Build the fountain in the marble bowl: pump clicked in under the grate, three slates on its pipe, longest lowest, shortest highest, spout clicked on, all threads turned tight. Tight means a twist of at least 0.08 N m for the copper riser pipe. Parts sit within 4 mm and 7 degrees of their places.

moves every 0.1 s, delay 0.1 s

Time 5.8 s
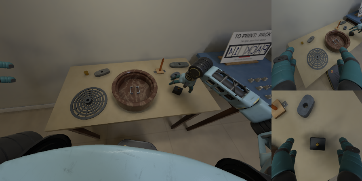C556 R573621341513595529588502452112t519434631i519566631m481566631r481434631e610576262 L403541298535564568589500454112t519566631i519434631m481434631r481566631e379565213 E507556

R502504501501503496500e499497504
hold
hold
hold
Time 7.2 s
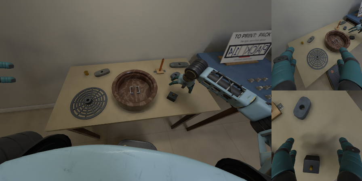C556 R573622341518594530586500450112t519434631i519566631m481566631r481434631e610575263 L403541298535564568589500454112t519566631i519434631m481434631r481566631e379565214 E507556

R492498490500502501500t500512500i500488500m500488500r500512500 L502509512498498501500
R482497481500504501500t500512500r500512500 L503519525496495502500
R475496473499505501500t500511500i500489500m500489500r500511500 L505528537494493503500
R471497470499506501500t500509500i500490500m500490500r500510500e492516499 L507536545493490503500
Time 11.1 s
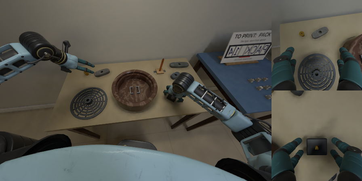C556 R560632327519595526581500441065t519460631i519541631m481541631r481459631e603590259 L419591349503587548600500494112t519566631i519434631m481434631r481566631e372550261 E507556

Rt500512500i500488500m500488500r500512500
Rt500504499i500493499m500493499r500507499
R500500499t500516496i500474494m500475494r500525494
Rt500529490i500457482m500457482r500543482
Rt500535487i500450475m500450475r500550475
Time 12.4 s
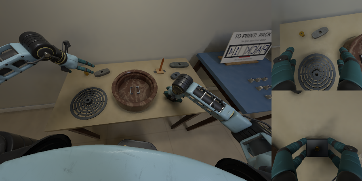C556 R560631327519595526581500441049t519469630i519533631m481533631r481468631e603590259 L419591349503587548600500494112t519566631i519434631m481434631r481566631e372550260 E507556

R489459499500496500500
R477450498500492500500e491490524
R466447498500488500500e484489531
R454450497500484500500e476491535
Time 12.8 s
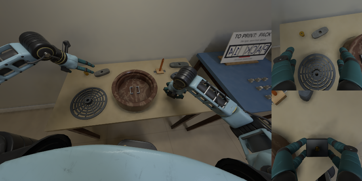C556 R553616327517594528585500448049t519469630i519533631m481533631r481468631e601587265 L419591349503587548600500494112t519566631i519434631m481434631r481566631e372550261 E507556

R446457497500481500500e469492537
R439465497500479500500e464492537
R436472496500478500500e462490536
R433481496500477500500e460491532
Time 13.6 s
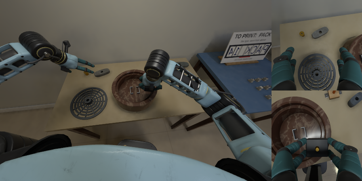C556 R511603326502595532600499495049t519469630i519534631m481533631r481468631e576583286 L419591349503587548600500494112t519566631i519434631m481434631r481566631e372550260 E507556

R455535496500484501500
R471536497501489501500
R485530498
R494521498 L501499499
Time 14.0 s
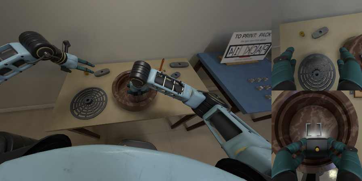C556 R498615325497595532599499511049t519469630i519534631m481533631r481468631e570586285 L419591349503587548600500494112t519566631i519434631m481434631r481566631e372550260 E507556

R499514499500499501500
hold
hold
hold
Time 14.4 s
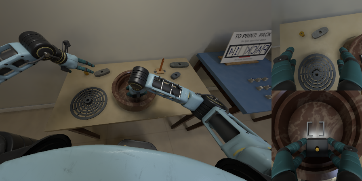C556 R498618325497595532599500511049t519469630i519534631m481533631r481468631e570587284 L419591349503587548600500494112t519566631i519434631m481434631r481566631e372550260 E507556

hold
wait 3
R500500504
R498501511
R496503521501499500500
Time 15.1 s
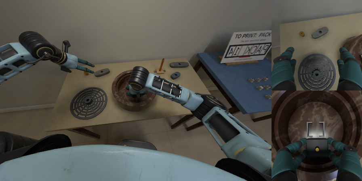C556 R498618327497595532599500511049t519469630i519534631m481533631r481468631e569587285 L419591349503587549600500494112t519566631i519434631m481434631r481566631e372550261 E507556

R494506528e491492506
R494509529
R495511525501500501500
R498512517
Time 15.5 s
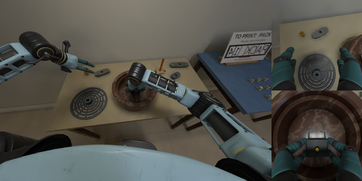C556 R496621336497595532599500512049t519469630i519534631m481533631r481468631e566585287 L419591349503587548600500494112t519566631i519434631m481434631r481566631e372550260 E507556

R499513508
R500513502
R501512499
R501510498
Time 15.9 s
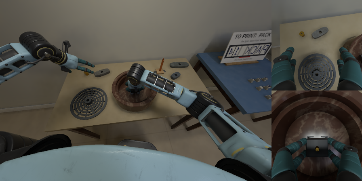C556 R495626338496594533599500512049t519469630i519534631m481533631r481468631e565587286 L419591349503587548600500494112t519566631i519434631m481434631r481566631e372550260 E507556

R501509498
R500509498t500532488i500450474m500450474
R500512498
R500514498
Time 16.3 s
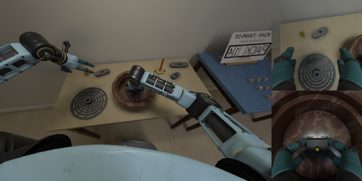C555 R495627339496594534599500512049t519469630i519534631m481534631r481469630e565587286 L419591349503587549600500494112t519566631i519434631m481434631r481566631e372550261 E507556

R500515498
hold
R501515498
hold
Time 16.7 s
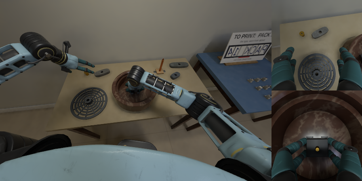C555 R495627340496594534599500512049t519469630i519534631m481534630r481469630e564587287 L419591350503587549600500494112t519566631i519434631m481434631r481566631e372550262 E507556

hold
R501512498
R501509498
R500506498
R500503498
R500500498
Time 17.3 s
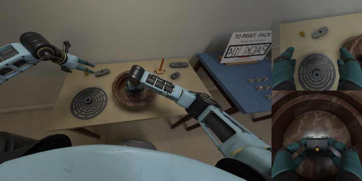C556 R495627339496594533599500512049t519469630i519534631m481534631r481469630e564587286 L419591349503587548600500494112t519566631i519434631m481434631r481566631e372550261 E507556

R500497498
Ri500450475m500450475
hold
hold
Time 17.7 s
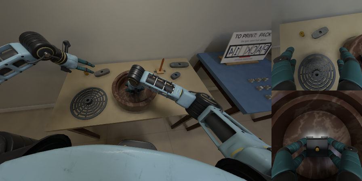C556 R495627338497594533599500512049t519469630i519534631m481534631r481469630e564587285 L419591349503587548600500494112t519566631i519434631m481434631r481566631e372550260 E507556

R500498497t500525492i500460485m500460485r500538485
R500499497t500509498i500485497m500485497r500514497
Rt500499500i500501500m500501500r500499500
Rt500497500i500503500m500503500r500497500
Rt500495500i500504500m500504500r500495500
Rt500487500i500511500m500511500r500487500
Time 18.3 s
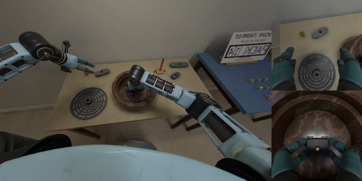C556 R495627338496594533599500512056t519465630i519538631m481538631r481466631e565587285 L419591349503587549600500494112t519566631i519434631m481434631r481566631e372550260 E507556

R501500499t500489501i500511500m500511500r500489500
Rt500493501i500506500m500506500
Ri500501500m500501500r500497500
hold
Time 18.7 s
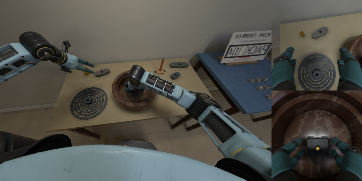C556 R495627338496594533599500512075t519455631i519546631m481546631r481455631e565587285 L419591349503587548600500494112t519566631i519434631m481434631r481566631e372550260 E507556

Ri500499500m500499500
Ri500499500
R501496499
R501491499e501494504
R502484499
R505478499
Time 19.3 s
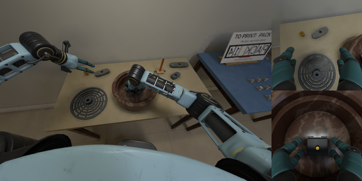C556 R495625338496594533599500512075t519455631i519546631m481546631r481455631e565586286 L419591349503587548600500494112t519566631i519434631m481434631r481566631e372550260 E507556

R516472498501500500500
R531469498502500500500
R547467497503501500500
R558468496503501500500e547491490
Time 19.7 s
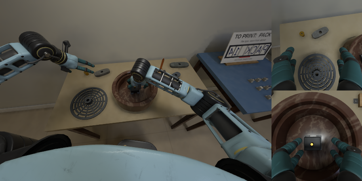C556 R504615338496594535599500512075t519455631i519546631m481546631r481455631e573584286 L419591349503587548600500494112t519566631i519434631m481434631r481566631e372550260 E507556

R564469496503502500500e551490485
R567471496503502500500e552489481
R568473496503502500500e551489476
R568474496504501500500e550488472
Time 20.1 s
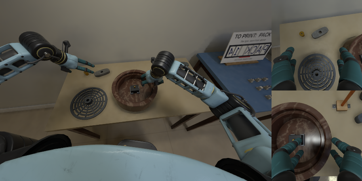C556 R525605337495592539600501510075t519455631i519546631m481546631r481455631e590580280 L419591349503587549600500494112t519566631i519434631m481434631r481566631e372550260 E507556

R569476496504501500500e548486468
R569477496504502500500e545485465
R570477496504502499500e543483461
R570478496504502499500e541480458
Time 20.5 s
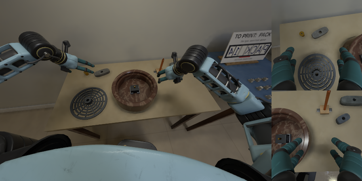C556 R547597336496590544600501508075t519455631i519546631m481546631r481455631e606576268 L419591349503587549600500494112t519566631i519434631m481434631r481566631e372550260 E507556

R567480495503502499500e536480458
R562483495503502500500
R551486496503501500500
R538491497
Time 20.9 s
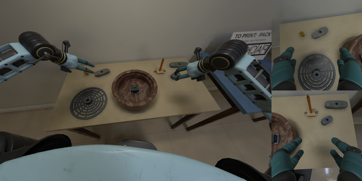C556 R568591335496588547600501507075t519455631i519546631m481546631r481455631e617569254 L419591349503587549600500494112t519566631i519434631m481434631r481566631e372550261 E507556

R524495498
R514499499
hold
hold
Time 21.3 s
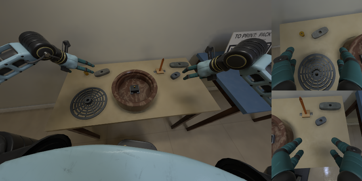C556 R575590334497588548600500507075t519455631i519546631m481546631r481455631e619567249 L419591349503587548600500494112t519566631i519434631m481434631r481566631e372550261 E507556

hold
hold
B501498504
B505491514
B511482528
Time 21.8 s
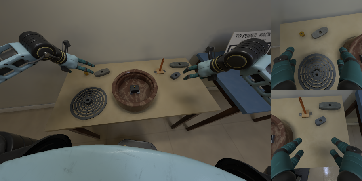C555 R575589335497588548600500507075t519455631i519546631m481546631r481455631e620567250 L419591349503587549600500494112t519566631i519434631m481434631r481566631e373550261 E507556

B516473543
B520465555
B524460563
B527457569
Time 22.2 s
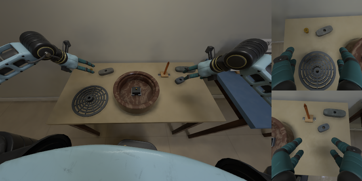C555 R575590335497588548600500507075t519455631i519546631m481546631r481455631e619567250 L419591350503587549600500494112t519566631i519434631m481434631r481566631e372550261 E507556

B528456571
B527457570
B525460565
B521465556
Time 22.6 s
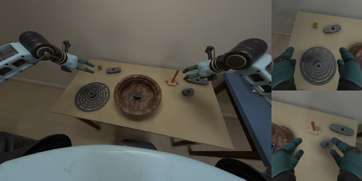C556 R575590334497588548600500507075t519455631i519546631m481546631r481455631e618567249 L419591349503587548600500494112t519566631i519434631m481434631r481566631e371550261 E507556

B517472545
B512480532
B506489518
hold
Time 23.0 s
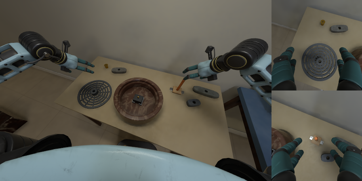C556 R575590334497588548600500507075t519455631i519546631m481546631r481455631e618567249 L418591349503587548600500494112t519566631i519434631m481434631r481566631e371550260 E507556

hold
hold
hold
hold
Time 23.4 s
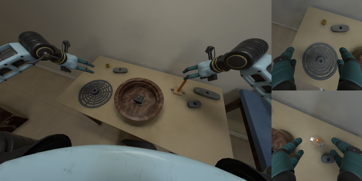C556 R575590334497588548600500507075t519455631i519546631m481546631r481455631e619567250 L419591349503587549600500494112t519566631i519434631m481434631r481566631e372550261 E507556

hold
hold
hold
hold
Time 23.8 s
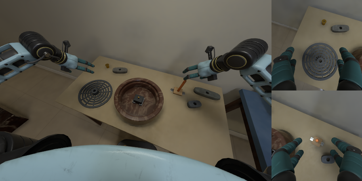C556 R575590334497588548600500507075t519455631i519546631m481546631r481455631e619567249 L419591349503587548600500494112t519566631i519434631m481434631r481566631e372550261 E507556

hold
R501502500498495500500t500506500i500494500m500493500r500507500 L502505498500499500500t500494500i500506500m500506500r500494500
R503504501496489499500t500512500i500488500m500487500r500513500 L503512496500497500500t500488500i500512500m500512500r500488500
R505508502492478498500t500512500i500488500m500487500r500513500 L505526492500494500500t500488500i500512500m500512500r500488500
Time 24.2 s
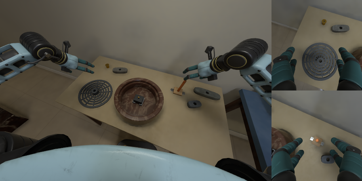C556 R575590335495589546599500511064t519460631i519541631m481540631r481460631e619567250 L419592349503587549600500495104t519560631i519439631m481439631r481561631e372550261 E507556

R506512503489469497500t500512500i500488500m500488500r500512500 L508538489500492500500t500489500i500511500m500511500r500489500
R507514504487463496500r500507500 L510550486500490500500t500489500i500511500m500511500r500489500
R508515505487461494500t500509499i500486498m500486498r500514498 L511555486500489500500t500489500i500511500m500511500r500489500
R507517505487460492500t500504500i500496500m500496500r500504500 L510552487501490500500t500490500i500511500m500511500r500489500
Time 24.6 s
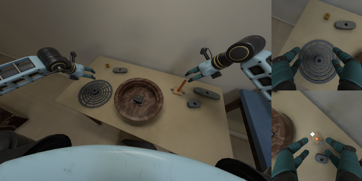C556 R577596336484595526585500553035t519474631i519526630m481525630r481475630e617568254 L422610345496587548600500508073t519543631i519455631m481455631r481545631e372552262 E507556

R506517505488459490500t500507498i500490498m500491498r500509498 L509544488501492500500t500496500i500506500m500506500r500494500
R506518505490459489500t500518494i500475491m500476491r500524491 L506532491500494500500t500484498i500524497m500524497r500476497
R506518504491459488500t500499501i500501501m500501501r500498501 L504521494500496500500t500496500i500506500m500506500r500494500
R506518504493461487500 L502512496t500485497i500524495m500524495r500476495
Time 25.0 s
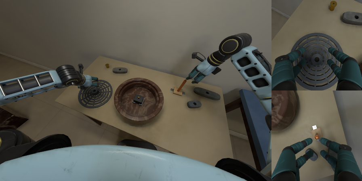C556 R579601337487599509555500583010t519485628i519512627m481512627r481489627e612569263 L424620342493587548599500514046t519532631i519470631m481470631r481530631e373554265 E507556

R505517503494463487500t500490503 Lt500507500i500491500m500492500r500509500
R504515502496471489500 L500503498
R503512501498479492500
R502508501500488495500i500501500
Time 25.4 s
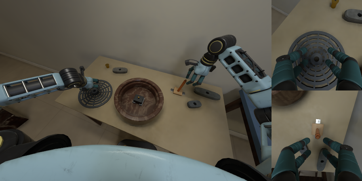C556 R581607338498600500522501598033t519475631i519524631m481524631r481475631e608569268 L424622342493587548599500515058t519538631i519464631m481464631r481536631e373555265 E507556

R501505500500494498500m500501500
R500502499500497499500
R500501499
hold
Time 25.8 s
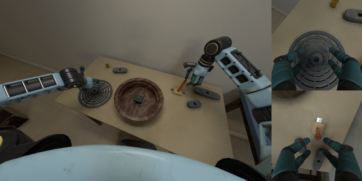C556 R581608338500600500516500599034t519475631i519525631m481525631r481475631e608569268 L424622342493587548599500515062t519539631i519461631m481462631r481539631e373555265 E507556

hold
L500505500
L500511501
L500520502
L500525501
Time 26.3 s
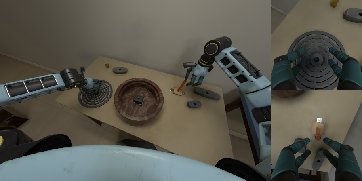C556 R581608339500600500516500599034t519475631i519525631m481525631r481475631e608569269 L424624342493587548599500515062t519539631i519461631m481462631r481539631e374556266 E507556

L499524500
L500518499t500494500i500506500m500506500r500494500
L500511499t500488500i500512500m500512500r500488500
L500506499t500488500i500512500m500512500r500488500
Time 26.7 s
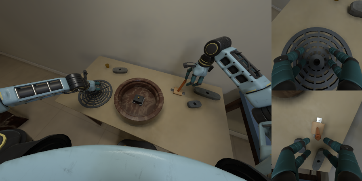C556 R581608339500600500516500599034t519475631i519525631m481525631r481475631e608569268 L424632343493587548599500515052t519533631i519466631m481467631r481534631e374558268 E507556

Lt500488500i500512500m500512500r500488500
Lt500497499i500506499m500506499r500494499
Lt500489497i500519494m500521494r500479494
Lt500479491i500534484m500538482r500462483
